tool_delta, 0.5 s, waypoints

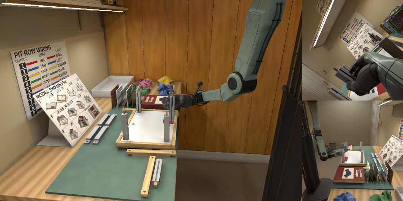R 96 428 1036, -33 1 -94, -94 -1 33, 18, tips 19 36 148, 30 74 150, 8 74 149, -13 52 68. Base. Camera 581, -1 36 93, 100 3 0

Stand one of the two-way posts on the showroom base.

R482516500501500501485t503526491i499488496m499489496r500500500 B500500500
